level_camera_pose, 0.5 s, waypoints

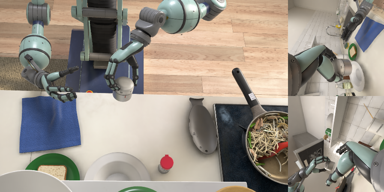R -172 915 499, 93 -36 11, -2 -32 -95, 96, tips 15 -10 124, 21 103 125, 4 105 125, -12 103 122. L -1 847 453, 12 66 -74, 93 18 31, 55, tips 16 -12 124, 21 -82 125, 3 -81 125, -12 -75 122. Camera 1112, 7 90 44, 100 -7 0
R457729375593464511498468405096t500500500i500500500m500500500r500500500 L500712363512566426593518531055t500500500i500500500m500500500r500500500

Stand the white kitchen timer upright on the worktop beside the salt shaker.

R454730374592464511498468405096t500498499i500503499m500501500r500504500 L524730345513573433596508527040t501467492i500520497m501512498
